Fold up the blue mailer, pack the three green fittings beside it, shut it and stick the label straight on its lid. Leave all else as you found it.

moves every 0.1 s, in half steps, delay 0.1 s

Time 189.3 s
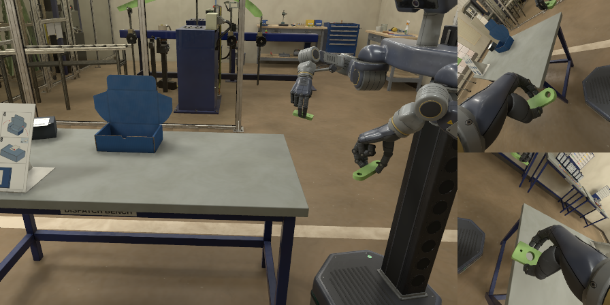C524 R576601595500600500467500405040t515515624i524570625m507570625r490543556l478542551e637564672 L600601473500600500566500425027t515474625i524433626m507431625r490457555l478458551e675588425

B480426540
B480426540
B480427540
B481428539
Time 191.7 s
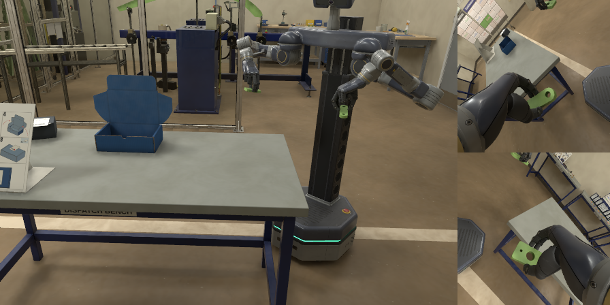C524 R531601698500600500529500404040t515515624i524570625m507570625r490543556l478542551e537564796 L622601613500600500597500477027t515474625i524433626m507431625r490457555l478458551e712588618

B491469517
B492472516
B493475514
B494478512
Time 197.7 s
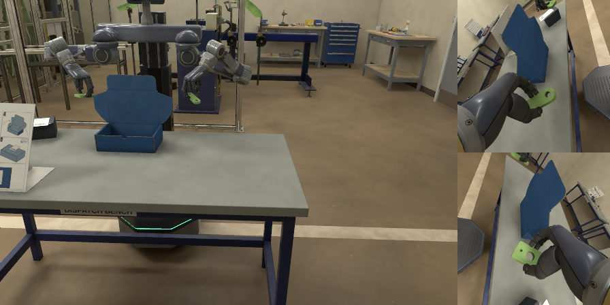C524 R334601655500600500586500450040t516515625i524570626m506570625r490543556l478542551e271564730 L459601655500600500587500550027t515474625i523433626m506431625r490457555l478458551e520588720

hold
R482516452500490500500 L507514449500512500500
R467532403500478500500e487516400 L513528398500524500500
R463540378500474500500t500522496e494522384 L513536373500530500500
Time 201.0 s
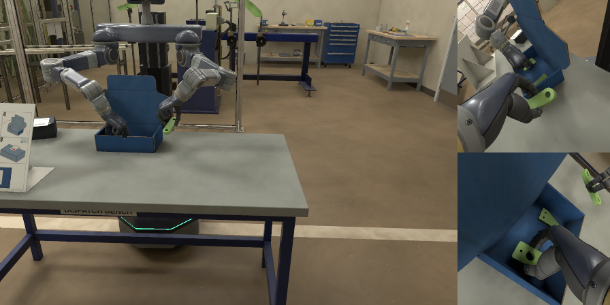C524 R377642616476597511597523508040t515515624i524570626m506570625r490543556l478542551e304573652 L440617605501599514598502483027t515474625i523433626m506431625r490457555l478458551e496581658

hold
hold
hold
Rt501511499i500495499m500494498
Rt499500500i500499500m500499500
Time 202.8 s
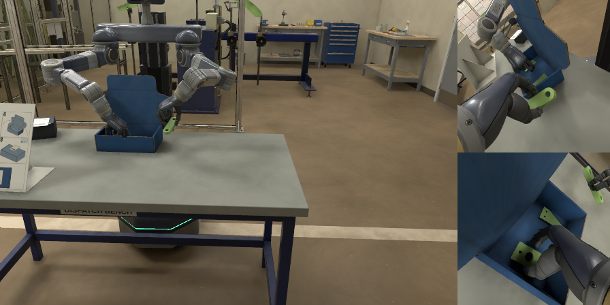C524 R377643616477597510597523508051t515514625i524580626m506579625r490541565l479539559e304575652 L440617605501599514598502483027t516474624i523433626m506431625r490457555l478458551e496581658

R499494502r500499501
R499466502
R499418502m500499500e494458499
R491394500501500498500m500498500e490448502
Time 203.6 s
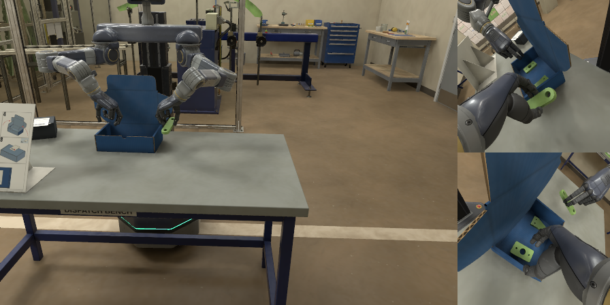C524 R368619614483598511598516508051t515514625i524580626m506580625r490540566l479539560e298565656 L437618606498599514598504482027t516474624i523433626m506431625r490457555l478458551e496582658

R365492476504498471500e455530546 L392504524502502517500
R398496482502498479500 L394506525501502519500
R454496494 L396504526501500519500e464530487
L398504525502500517500e461524488
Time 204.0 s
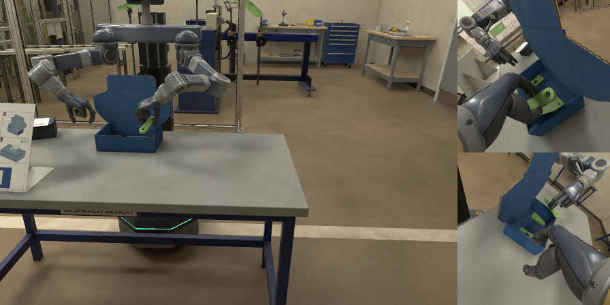C524 R344618609501599513600498509051t515514625i524580626m506580625r490540566l479539560e287571666 L412619611486598516597517481027t516474624i523433626m506431625r490457555l478458551e489588656

R504498502502500501500 L398508525502500517500e456526486
L419506520501500514500e464522490
L462500512
L494498503
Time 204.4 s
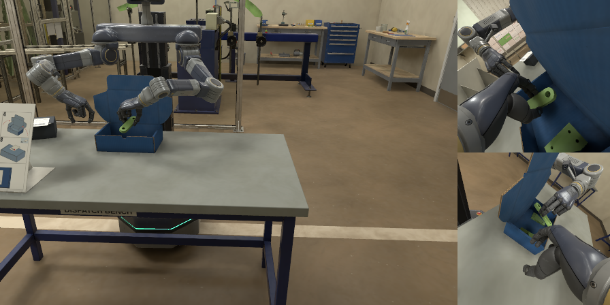C524 R344617609501599514600498510051t515514625i524580626m506580625r490540566l479539560e287571666 L393621615476596518594527481027t516474624i523433626m506431625r490457555l478458551e481593653

L504498502499500502500
hold
hold
R501500503 L502538501
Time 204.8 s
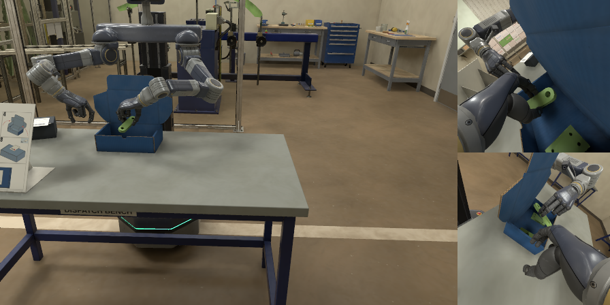C524 R345617609501599514600498510051t515514625i524580626m506580625r490540566l479539560e287571666 L393620615476595517594528481027t516474624i523433626m506431625r490457555l478458551e481594653

L504578502t502481495
L504592502e490536515
L504580502
L503558504
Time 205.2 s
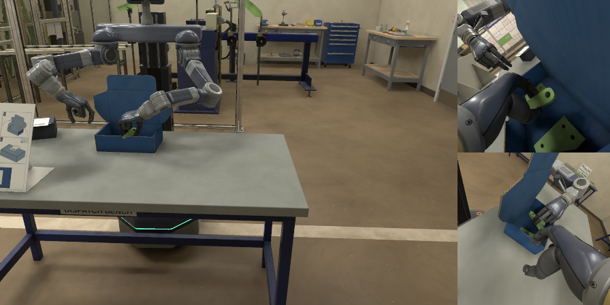C524 R345618609501599514600498510051t515514625i524580626m506580625r490540566l479539560e287571666 L393636615475595518594528481027t515474624i523433626m506431625r490457555l478458551e480600656

L501536503
L502514501
L502504501
hold
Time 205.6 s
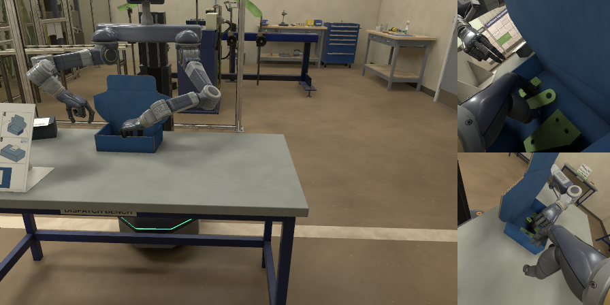C524 R345618609501599514600498510051t515514625i524580626m506580625r490540566l479539560e287571666 L393643615475595517594528481027t515474624i523433626m507431624r490457555l478458551e478603657

hold
Lt503485496i499512496m500503499
L501498503t501495499i500504499m500501500
Lt500501500i500499500m500499500
Lt500502500i499498500m500498500
Lt500503500i499497500m500497500
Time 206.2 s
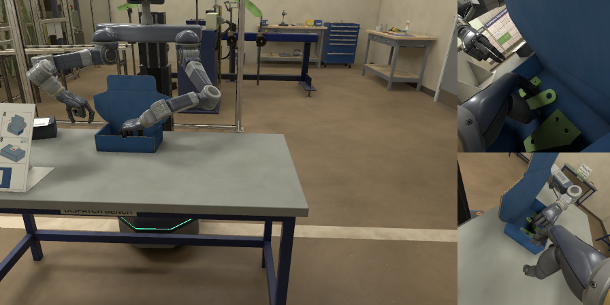C524 R345618609501599514600498510051t515514625i524580626m506580625r490540566l479539560e287571666 L393643615476595517594528481029t514475624i524432626m507430625r490457555l478458551e478603657

Lt500504500i500496500m500496500
Lt500506500i500494500r500502504l500502504
Lt501506500r500501503l500501503
Li500498499r500502507l501502505
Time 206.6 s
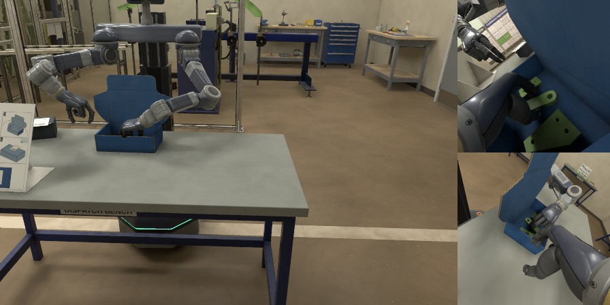C524 R345618609501599514600498510051t515514625i524580626m506580625r490540566l479539560e287571666 L393643615476595517594528481037t514478624i523427626m507426625r490458556l478459552e478603657

Lt501504500r500501504l500500503
Lm500500501l500500503
Lr500500502l500500502
Lr500500502
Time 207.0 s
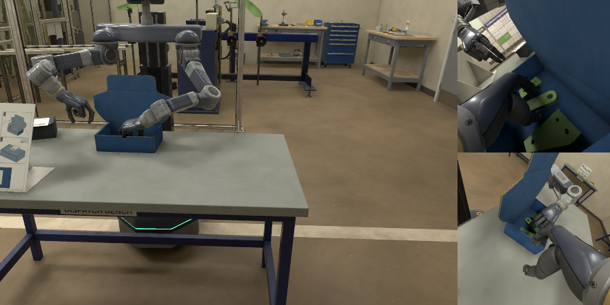C524 R345618609501599514600498510051t515514625i524580626m506580625r490540566l479539560e287571666 L393643615476595517594528481040t515481624i523425625m507425625r490460562l478460557e478603657

Lr500500502l500500501
Lr500500502l500500501
L501498503t500503501r500500502
Ll501501501
L502496501l501501501
L502486501
L502450501t501501500
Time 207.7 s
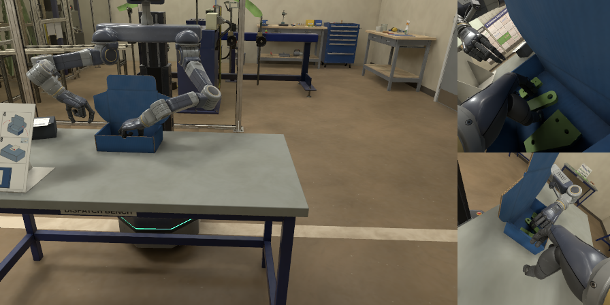C524 R345618609501599514600498510051t515514625i524580626m506580625r490540566l479539560e287571666 L393643615476595517594527481042t515482625i523425625m507426626r490460566l479461559e478603657

L501414503t500498500e510462481
L501398503e512452477
L501402503e507456479
L501438503
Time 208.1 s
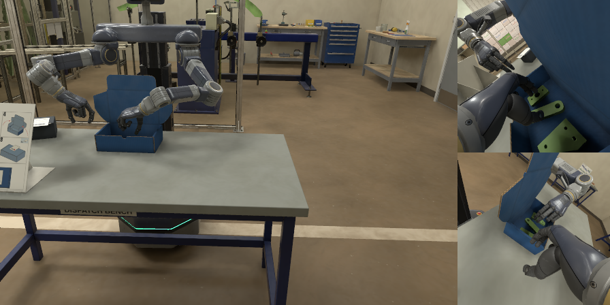C524 R345618609501599514600498510051t515514625i524580626m506580625r490540566l479539560e287571666 L393627615476596517594527481042t515482625i523425625m507426626r490460566l479461559e481596654

hold
hold
L501500503
hold
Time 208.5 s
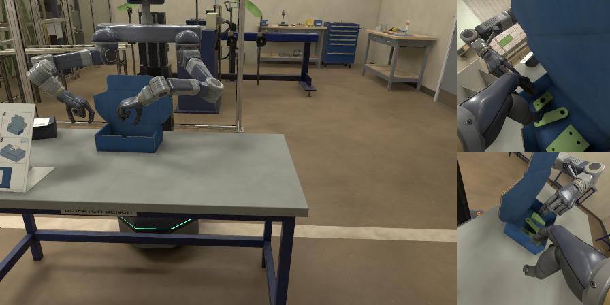C524 R345618609501599514600498510051t515514625i524580626m506580625r490540566l479539560e287571666 L393619615476595517594528481041t515481625i523425625m507426626r490460566l479461559e481593653

Le490512502
Le483520502
R501498503t500502500i500498500m500498500 L501498503t500501500i500499501m500498500e482524504
R499490515502516496500t500505500i500495500m500490500 L526470498497490494500t500509500i500490501m500490500
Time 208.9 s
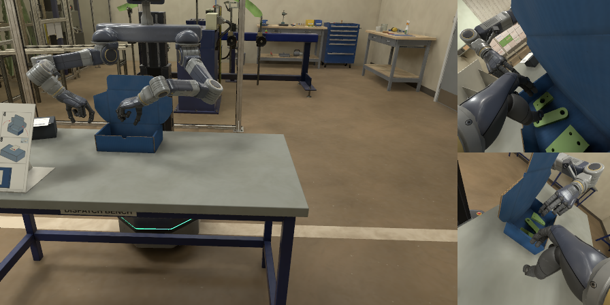C524 R345617609501599514600498510051t515514625i524580626m506580625r490540566l479539560e287571666 L393619615475595517594528481041t515481625i523425625m507426626r490460566l479461559e480596654

R494478533506540489500i500495500m500495500 L561428492493474483500t500518500i500482500m500482500
R490472544508554484500t500505500i500495500m500495500 L582404491490464476500t500524500i500477500m500477500
R490470549508556481500t500504500i500494500m500497500e450512589 L582400494490464476500t500522498i500479498m500478499
R491472547507556483500t500505500 L574404501492462477500
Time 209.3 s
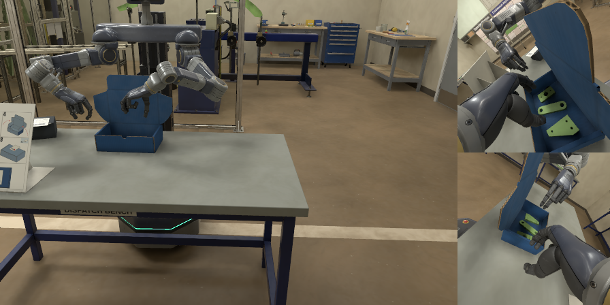C524 R344614615511598516598491485041t515518625i524575626m506574625r490540566l479539560e280573677 L404607613483598510598517496076t515499625i523407626m507408626r490460566l479461559e487591655

R489472546508556484500t500502500i500498500 L561408514492462480500t500506498e551430516
R491472547509554482500t501508498i499496499m500496499r500500499l500500499 L542414536495460484500e548434521
R491472547509554482500t500502500i500499500m500499500r500500501l501500500 L526420557497458489500e539436521
R491472547509556482500r500500501 L506428578498456492500e535436523
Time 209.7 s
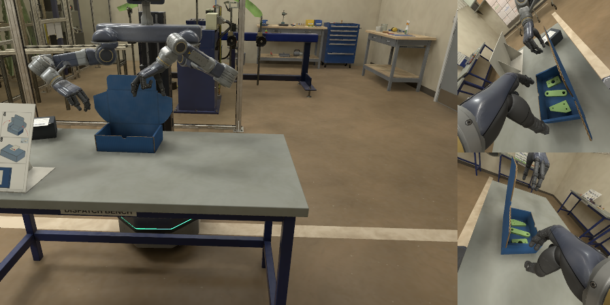C524 R342608625530594514582482445031t515524624i524570625m506570625r490540566l478539559e271575699 L418587616497600501597503524096t515512623i523395624m507394625r490460566l479461559e498576659

R490472549508556484500 L490434596500454496500
R492472550508554484500t500499500i500501500m500501500 L480436610501452498500
R493474548508554484500e511474603 L478440613502452501500
R496482534507538488500e511474574 L483458579502466501500e492440498
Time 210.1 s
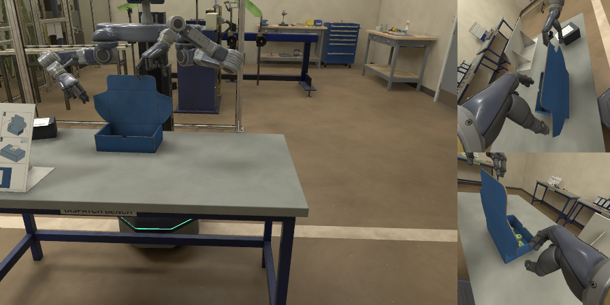C524 R340602635545589503549478416030t515524625i524569626m506570625r490540566l479539560e270573723 L417572636501600499583500556096t515512623i523395624m507394625r490460566l479461559e504560663

R499492515503516495500 L494484533
L498498504
hold
L501500503502500501500
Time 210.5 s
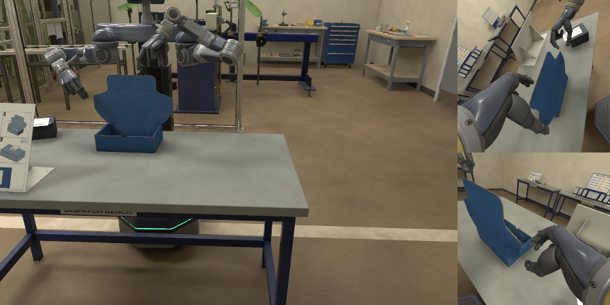C524 R340599638550586497532478408031t515524624i524570625m506570625r490540566l479539560e272570733 L415567646501600499574500568096t515512623i523395624m507394625r490460566l479461559e503552663

L502498505
R502498505500500500500
R502498505
hold
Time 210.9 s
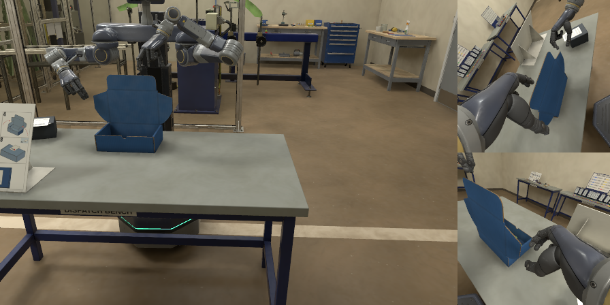C524 R340599639550587498533479408031t515524624i524570625m506570625r490540566l479539560e272570733 L415567646500600500574500568096t515512623i523395624m507394625r490460566l479461559e503553663

hold
hold
hold
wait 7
L502516505
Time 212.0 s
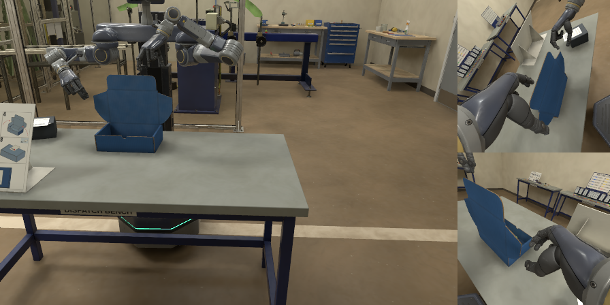C524 R340599639550587498533479408031t515524624i524570625m506570625r490540566l479539560e272570734 L415567646500600500574500568096t515512623i523395624m507394625r490460566l479461559e503553663

L501530507
L502530505
L503520499
L500512479
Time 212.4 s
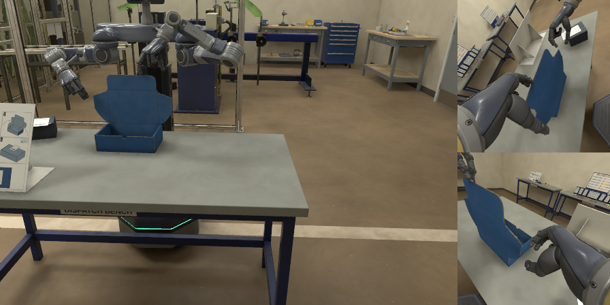C524 R340599639550587498533479408031t515524624i524570625m506570625r490540566l479539560e272570734 L415572646500600500574500568096t515512623i523395624m507394625r490460566l479461559e504556664

L499512459m499500501
L498522452500500500500i501500500
L499534454m500501501e497522496
L497546462m501503501e499522497
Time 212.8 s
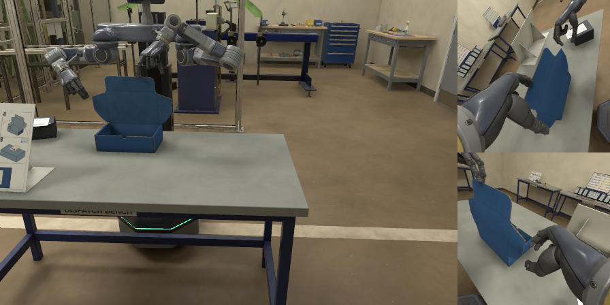C524 R340599639550587498533479408031t515524624i524570625m506570625r490540566l479539560e272570734 L415573639498600499573502568096t515512623i522392623m505391625r490460566l479461559e504560663

L497558471i503505502
L496568482m503508502
L496568491i504510504m503510502
L497540496i503509503m502508501
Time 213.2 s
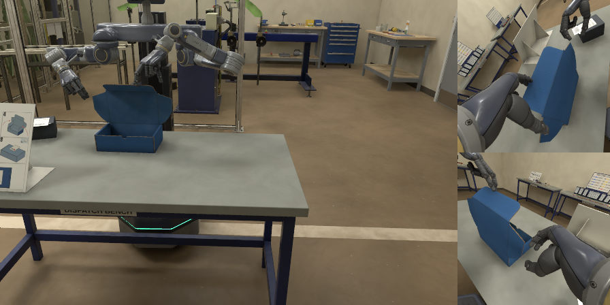C524 R340599639550587498533479408031t515524624i524570625m506570625r490540566l479539560e272570733 L414582631497600498573504569096t515512623i523390622m505390625r490460566l479461559e504566663

hold
hold
R501498503 Li500505501
Li500506501m500501500
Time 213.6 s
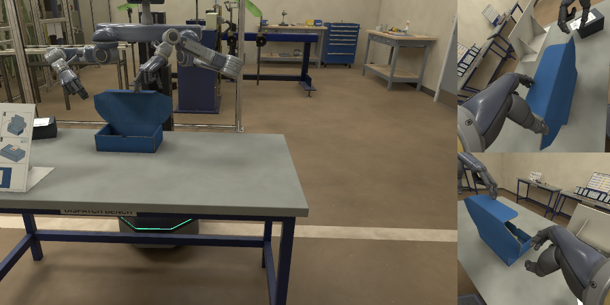C524 R340599639550587498533479408031t515524624i524570625m506570625r490540566l479539560e272570734 L414587630499600499573502568096t515512623i525395624m507397626r490460566l479461559e504568663

Lt500496501i499507502
L503476515t500485502i499515502m499499500
Re499500497 L505438532t500483501i499516501e497452494
L512422538501498498500t500486501e502444501
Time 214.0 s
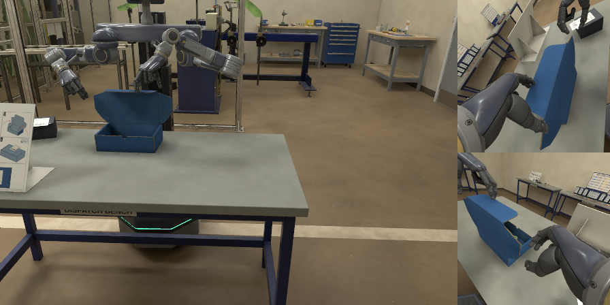C524 R340599639550587498533479408031t515524624i524570625m506570625r490540566l479539560e272570734 L414585631499600499573501568093t515507624i525401626m507397626r490460566l479461559e504567663

L523430533501494498500t500489500i499509500m500499500e506450510
L551458516501484498500t500486500i500511500m500499500
L580488495500474500500t500487500i500511500
L593514486502470505500t500489500i500511500
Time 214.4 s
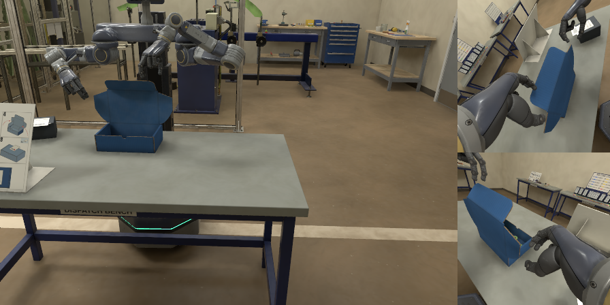C524 R340599639550587498533479408031t515524624i524570625m506570625r490540566l479539560e272569734 L420571636500600499569500572067t515488625i524418626m506395626r490460566l479461559e506558666

L594528484503472511500t500501500i500501500m500501500
L580552490506478523500t501496499i499503499m500507500r500500499l500500499e549586596
L560578498505484541500t500498500i500504500m500504500r499500500l500500501e531634616
L547592505504488552500t500498500i500505500m500510500l500500501e496674622
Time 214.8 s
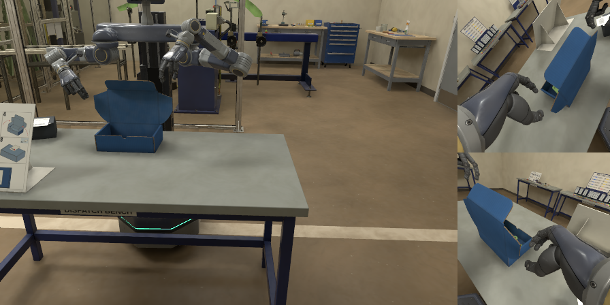C524 R340599639550587498533479408031t515524624i524570625m506570625r490540566l479539560e272570734 L438578633490599501553504585055t515481625i524425625m506397626r490460566l479461559e517571683

L542594506504490552500t500498500m500511500e459678621
L534586504502492547500t500498500m500511500e437648607
L517550502501496528500m500512500r501500500
Lm500512500
